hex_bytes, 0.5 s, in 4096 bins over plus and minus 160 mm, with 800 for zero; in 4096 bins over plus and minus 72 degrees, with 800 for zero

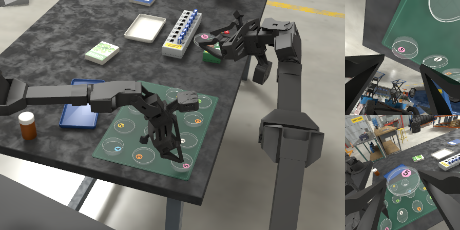R 118 591 1004, -79 39 48, 52 -1 86, 57. L 59 819 861, 54 84 3, -8 2 100, 66. Camera 873, 3 64 77, 100 -5 0

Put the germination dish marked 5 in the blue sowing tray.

7CA7FA8148077FA8103428D183B8D57D77F67F2000
